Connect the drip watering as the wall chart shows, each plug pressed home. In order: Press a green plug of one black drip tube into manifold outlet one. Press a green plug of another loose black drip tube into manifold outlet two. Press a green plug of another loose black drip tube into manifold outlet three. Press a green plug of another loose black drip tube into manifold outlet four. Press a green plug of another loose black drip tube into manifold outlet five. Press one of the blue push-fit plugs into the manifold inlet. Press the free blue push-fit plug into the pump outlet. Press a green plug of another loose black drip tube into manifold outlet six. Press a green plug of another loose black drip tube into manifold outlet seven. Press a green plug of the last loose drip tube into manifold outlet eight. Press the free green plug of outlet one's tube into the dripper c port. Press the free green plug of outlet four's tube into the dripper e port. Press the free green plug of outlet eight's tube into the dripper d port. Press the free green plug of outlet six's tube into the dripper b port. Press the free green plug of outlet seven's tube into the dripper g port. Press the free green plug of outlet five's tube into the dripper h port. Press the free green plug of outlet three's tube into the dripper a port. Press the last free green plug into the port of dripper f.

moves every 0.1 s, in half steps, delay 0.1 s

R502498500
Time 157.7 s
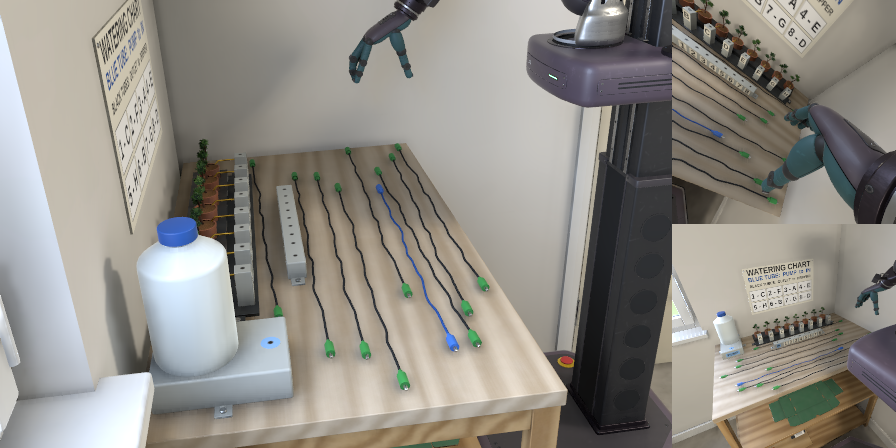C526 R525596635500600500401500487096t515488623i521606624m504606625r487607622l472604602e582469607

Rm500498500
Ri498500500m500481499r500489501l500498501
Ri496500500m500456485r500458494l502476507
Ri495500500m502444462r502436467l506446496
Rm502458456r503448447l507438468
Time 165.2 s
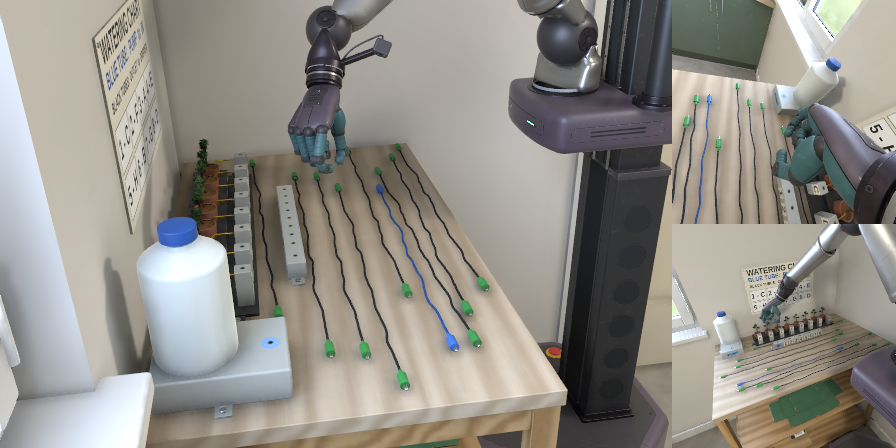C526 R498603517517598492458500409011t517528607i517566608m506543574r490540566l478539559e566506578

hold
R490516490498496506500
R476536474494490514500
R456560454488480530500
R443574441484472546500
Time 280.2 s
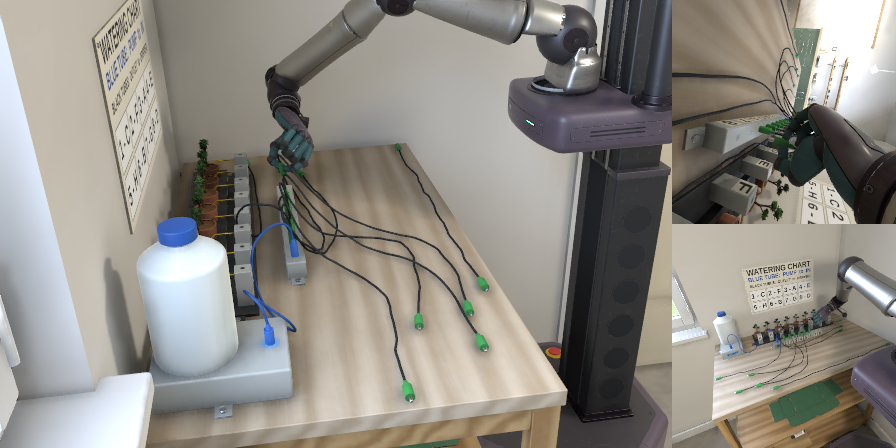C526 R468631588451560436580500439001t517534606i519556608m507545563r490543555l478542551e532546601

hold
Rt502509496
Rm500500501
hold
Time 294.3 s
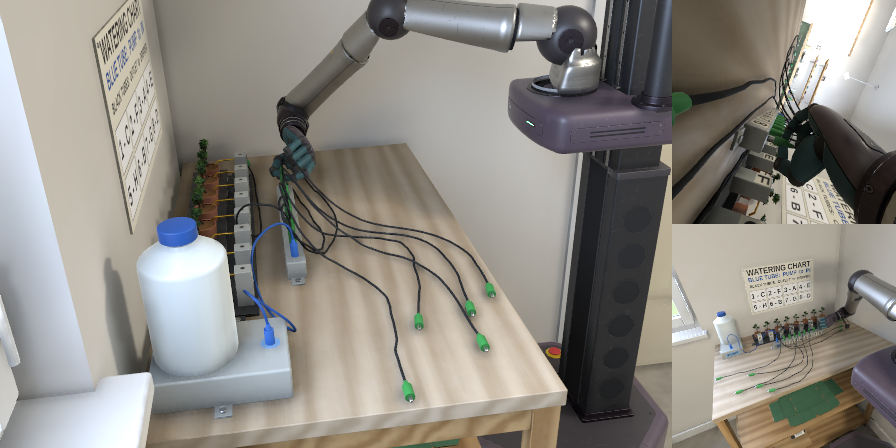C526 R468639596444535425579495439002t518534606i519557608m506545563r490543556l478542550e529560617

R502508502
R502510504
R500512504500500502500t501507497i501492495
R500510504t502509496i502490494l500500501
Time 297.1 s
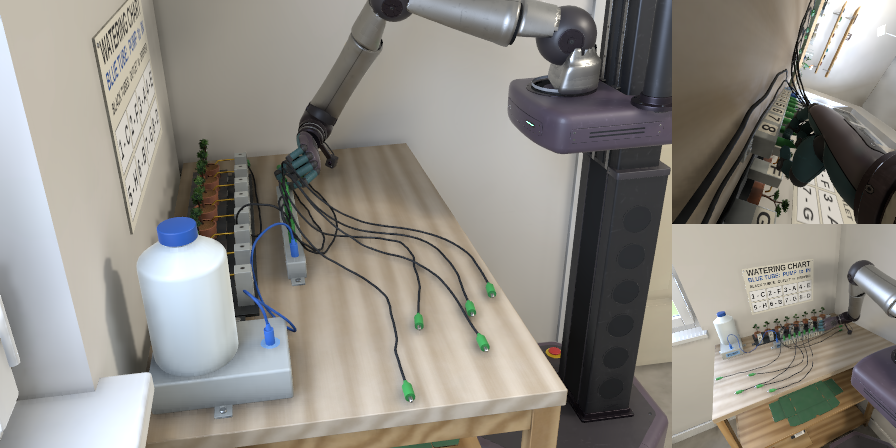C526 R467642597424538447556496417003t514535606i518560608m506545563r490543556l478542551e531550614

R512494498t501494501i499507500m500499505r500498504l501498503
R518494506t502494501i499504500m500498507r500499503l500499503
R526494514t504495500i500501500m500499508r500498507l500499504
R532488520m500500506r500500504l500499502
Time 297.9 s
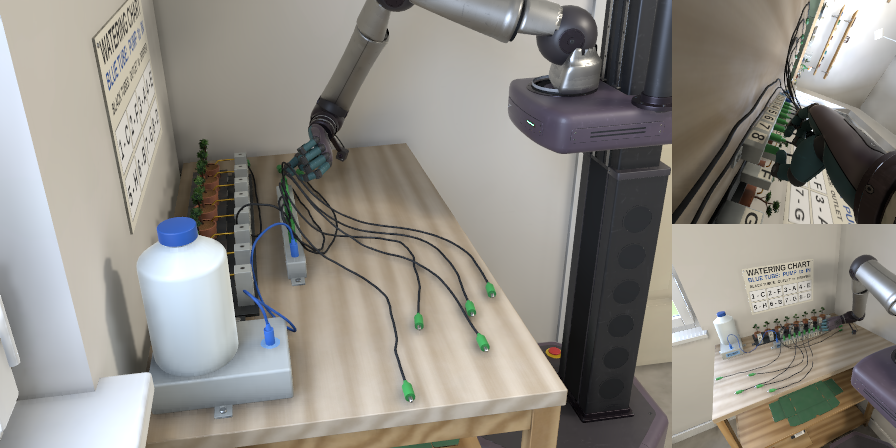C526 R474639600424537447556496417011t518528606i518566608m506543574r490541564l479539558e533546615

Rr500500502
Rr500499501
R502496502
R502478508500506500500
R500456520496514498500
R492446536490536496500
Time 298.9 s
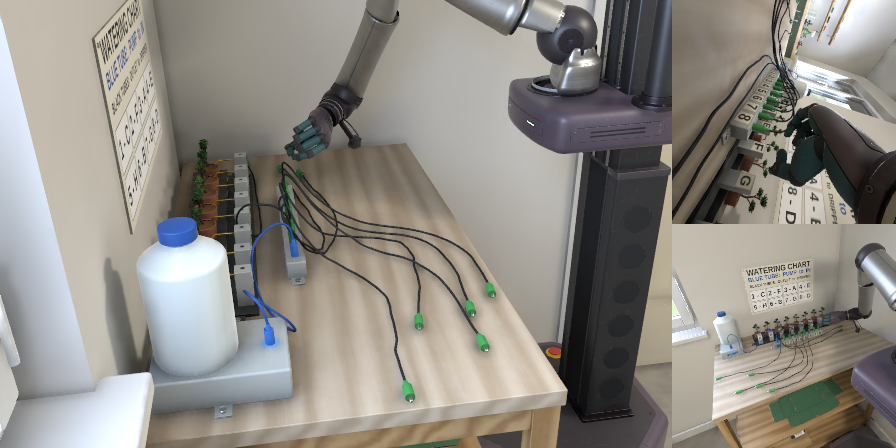C526 R470629610411537473524487404011t517529606i518565608m506543574r490540566l479539559e538534618

R463490562486578488500
R461496564488576484500
R461500564490574480500
R459504564490572474500
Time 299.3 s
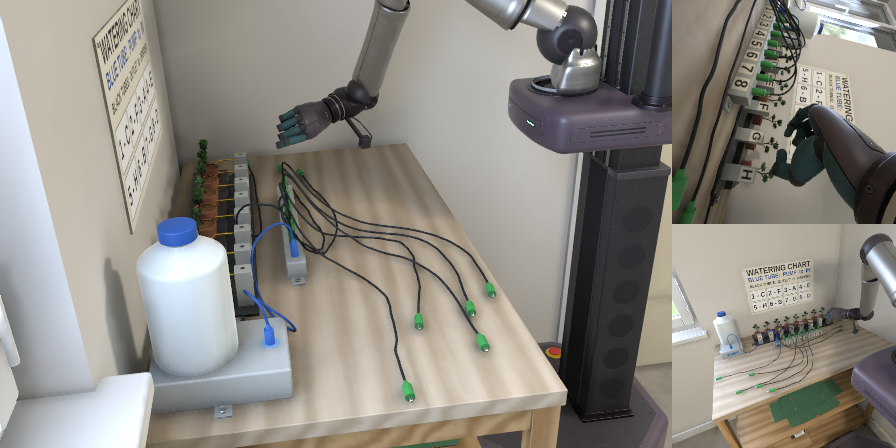C526 R463628623411544512476479405011t517528606i518565608m506543574r490540566l479539559e541528617

R459508564488570468500
R457512562484568462500
R457516560480566460500
R457518558476564458500
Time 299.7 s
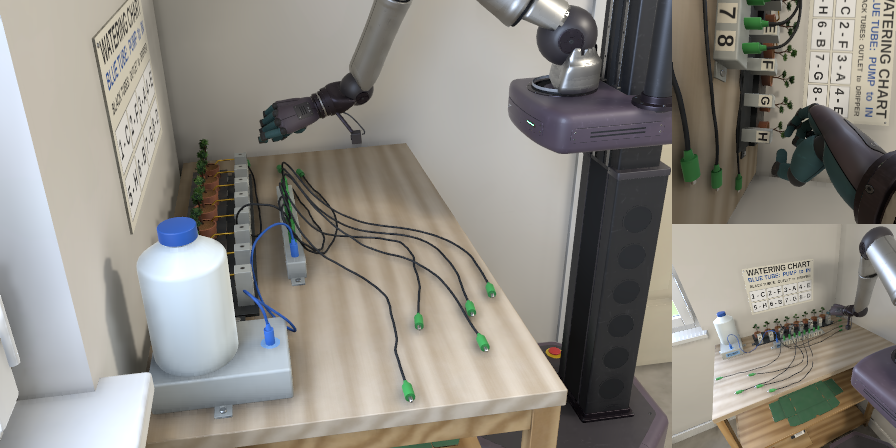C526 R456631636433562541436480426011t517528606i518565608m506543574r490540566l479539559e543524614

R459522558472560456500
R459526556466558458500
R461530560464556460500
R465532556464552466500
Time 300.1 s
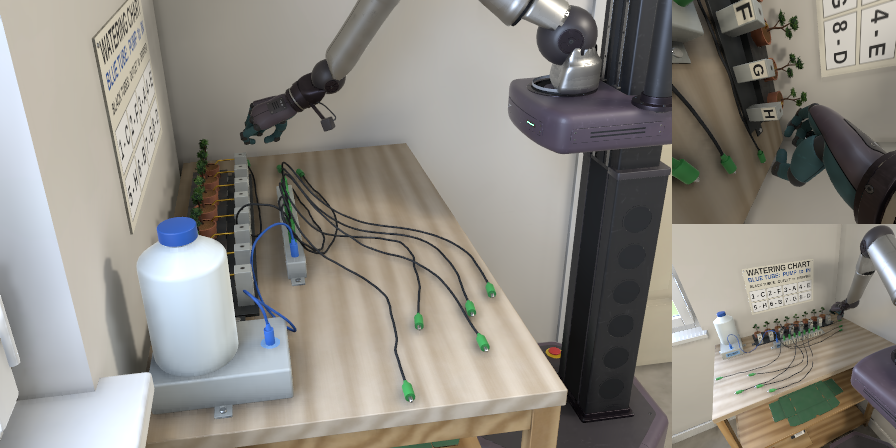C526 R450636646469583546410490458011t517528606i518565608m506543574r490540566l479539559e542527621

R471532552466546474500
R478532542474534482500
R484530530482524488500
R490520518
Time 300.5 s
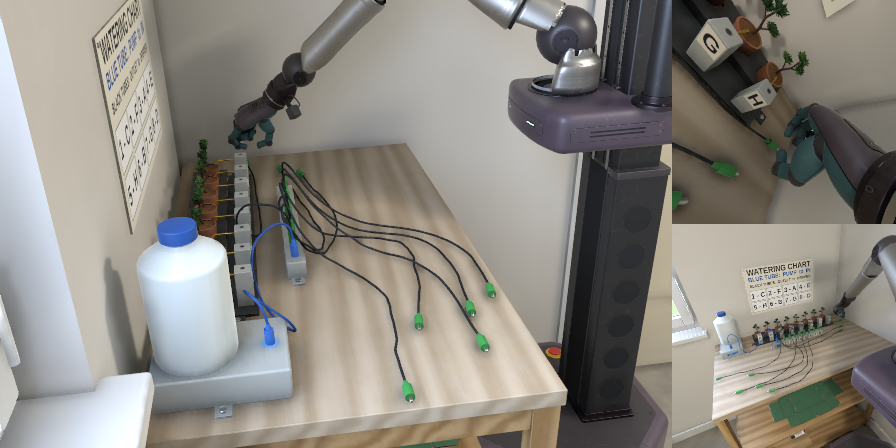C526 R446643654493594533401499484011t517528606i518565608m506543574r490540566l479539559e541536634

hold
hold
hold
R504476484
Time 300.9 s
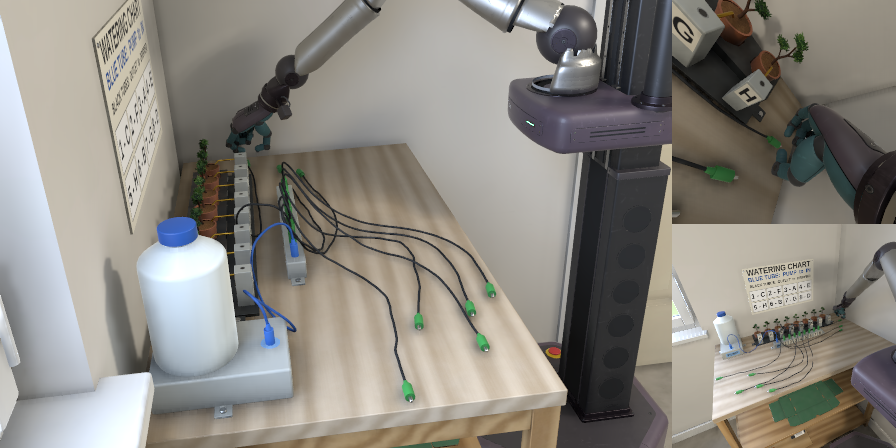C526 R445645656496595531401500487011t517528606i518565608m506543574r490540566l479539559e541537635

R506454468
R509426450
R511418440500500500500
R511434442
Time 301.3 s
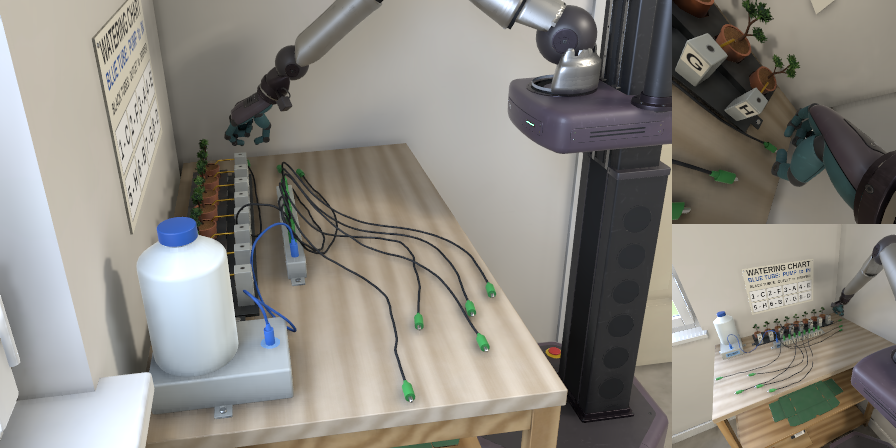C526 R446635649496595531401500487011t517528606i518565608m506543574r490540566l479539559e543529629

R509462450
R506484470
hold
R502498498
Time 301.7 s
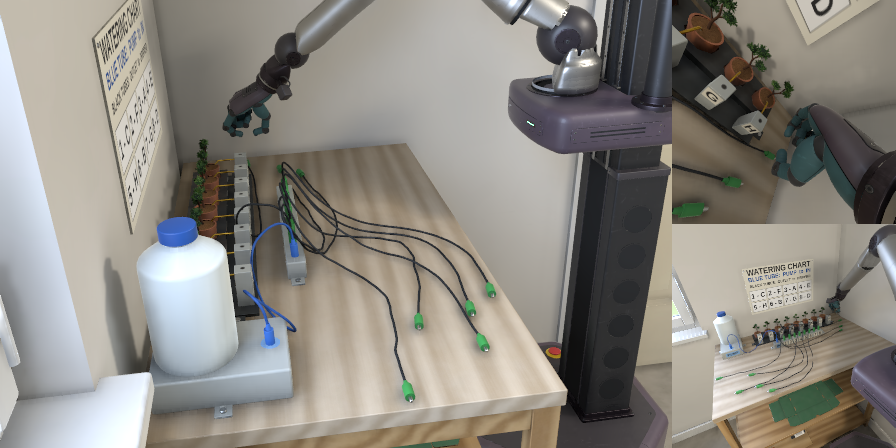C526 R447630642496595531401500487011t517528606i518565608m506543574r490540566l479539559e544524623

hold
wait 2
R498514516500498500500
R492532534500496500500
R487550552500492500500
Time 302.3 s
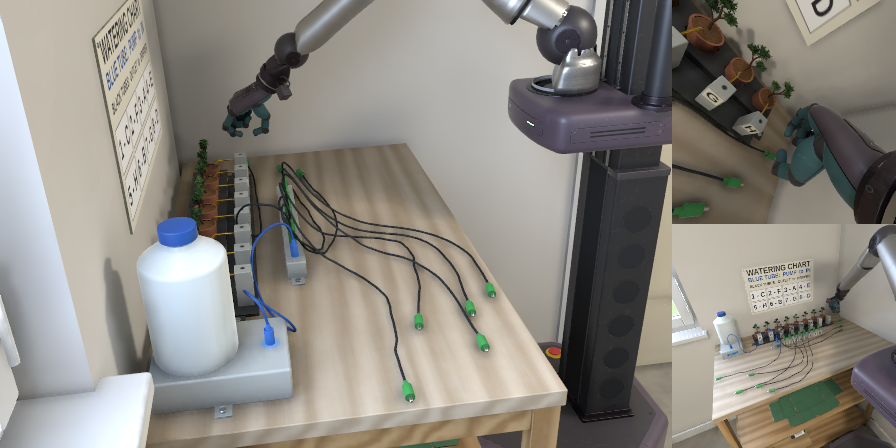C526 R446631643496595531401500487011t517528606i518565608m506543574r490540566l479539559e544527626

R483560556500490502500
R485566554500490502500
R487568550500490502500
R488566542500490500500
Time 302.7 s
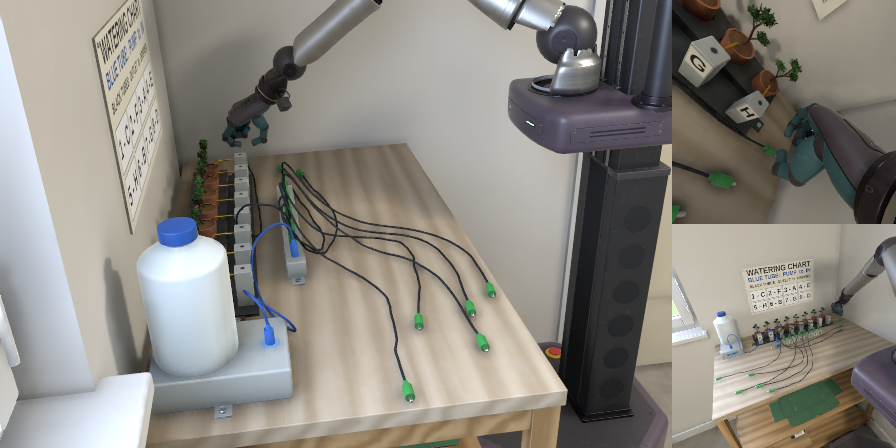C526 R443642653494595531402500481011t517528606i518565608m506543574r490540566l479539559e542538638

R490564534t500505500i500495500
R494552520500496500500
R500538508i500495500
R502522500i501495500
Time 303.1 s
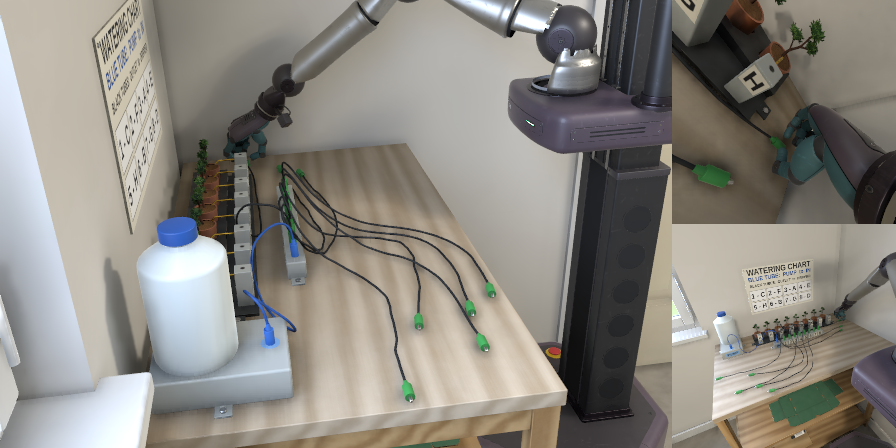C526 R441653658494595530403501477005t517532606i518562608m506543574r490540566l479539559e540549644

R502510500t500501500i501495500
R502506498t500497500i500499500
Rt501507496i501492496m500500499r500500499l500500499
Rt502518489i503484489m500500497r500500497l500500498
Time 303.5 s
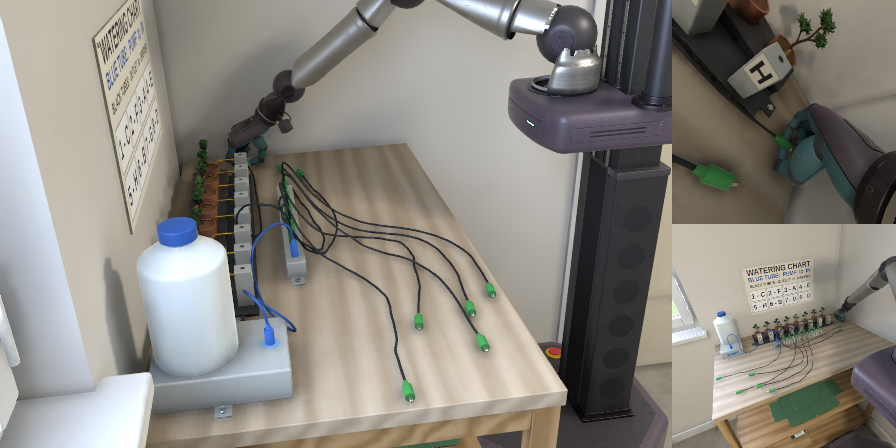C526 R441655659493595530403500477004t517532606i518558607m506543574r490540566l479539559e540550644

Rt504525484i505479484l500500497
Rt503523486i505479485m500500497r500500497
Rt503523486i505477484m500500497r500500497l501501497
Rm500500497
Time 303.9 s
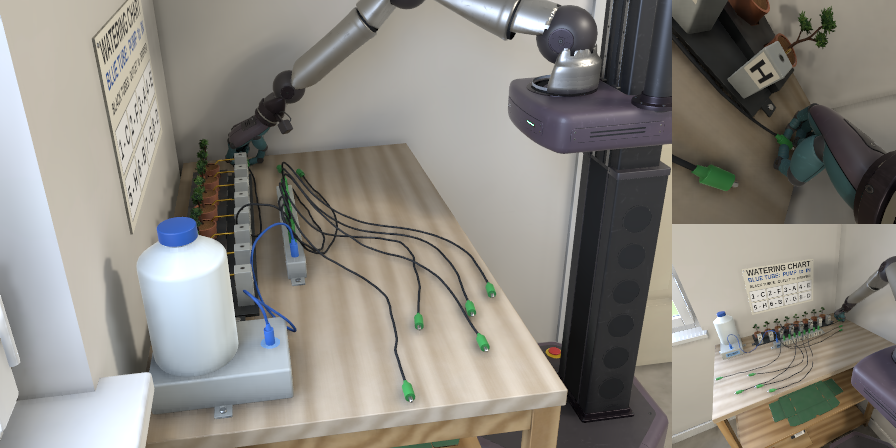C526 R441655658493595530403500477000t518536604i519558607m506543570r490540562l479539556e540550644

Rm500500497r500500497l501501498
Rm500500497l500500498
R504500500m500500497r500501497l500500498
R510478498
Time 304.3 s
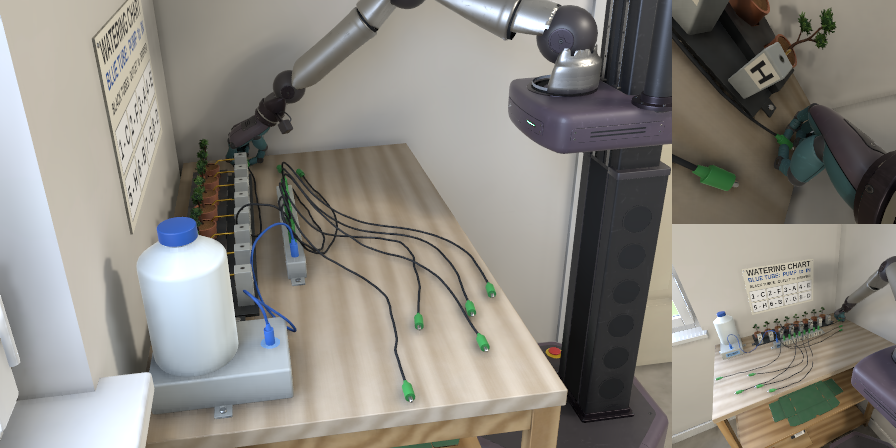C526 R441655658493595530403500477000t518536605i518558607m506543567r490540559l479540553e540550644

R522456494500502494500m500500497r500501498l500501498
R556442485504512480500t503521487i505478484m500501498r500501498
R596446477506524466500t502517490i504481487m500501498
R628470473506534472500t502513493i503484490m500501498r499501498l500501498
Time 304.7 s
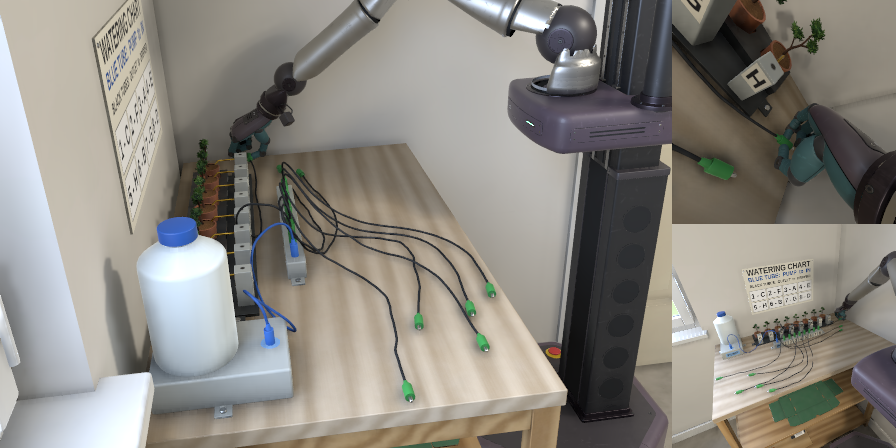C526 R447648657500595531402507481000t518536605i518558608m506544564r490542557l479541551e542538638

R642494479502538492500m500501498l500501499
R636520491500536514500t502516491i503482488m500501499r499501499
R616532503500530528500t503518489i503480486r500501500
R578534513500520526500t504521488i504478484m500500501
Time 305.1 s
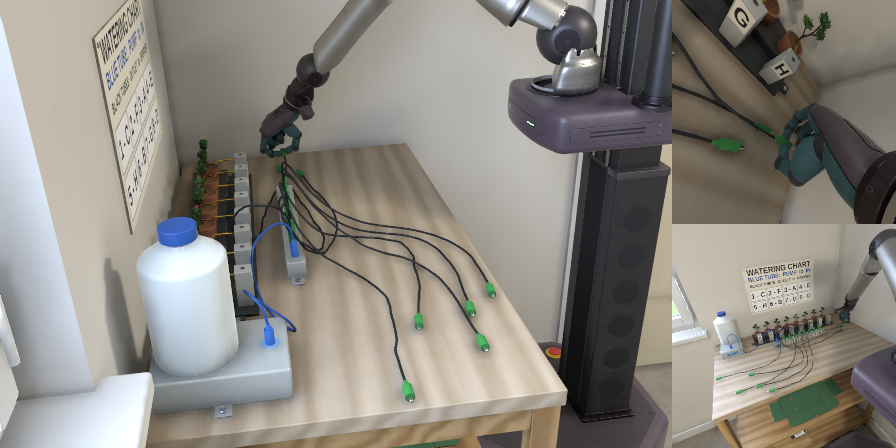C526 R471648653510595530400510502001t517536605i519558608m506545562r490542555l478542550e542526616

R544530520t504523486i505476482
R520526518t503519488i504479485
R510522510t502513493i503485491m500500499r500501499
R504512502t501505498i501494497m500500499r500500499
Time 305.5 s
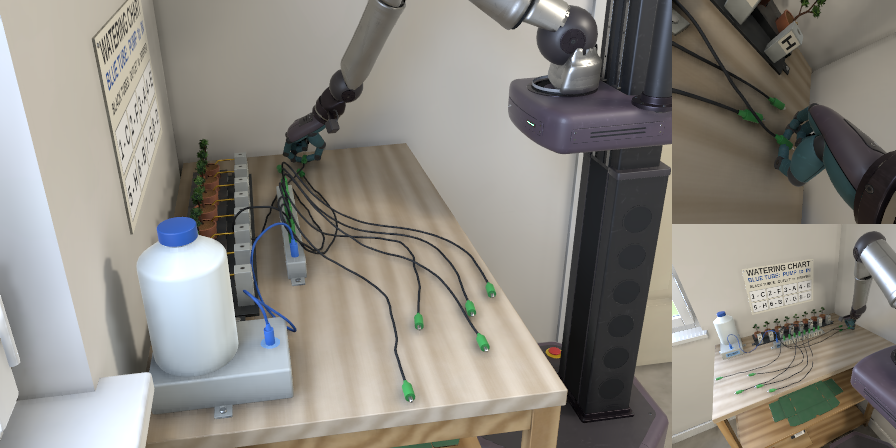C526 R478654656503595530400500508001t517536605i519557608m506545563r490543556l478542550e540529611

Rt500499500i500501500r500499500
Rt500497501i500503500r500499500
Rt500495501i500505500m500500501
R500502500t499493500i499508500m500499505r500499504l501498502
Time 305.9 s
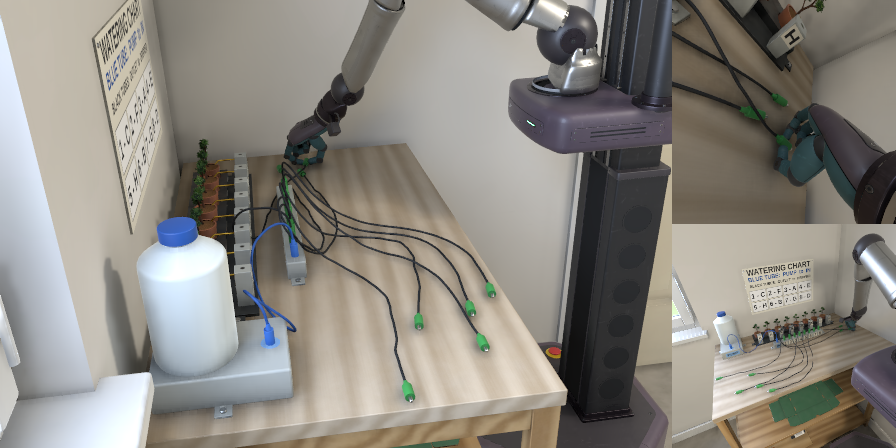C526 R478655656503595530400500508004t518533606i518559607m506545562r490542555l478542550e539529611

Rt500494500i499508500m500500507l500498505
Rt500498500i499507501m500501507r500499507l500499504
Rt500501500i499505501m500500506r500499504l500499506
Rm500499505
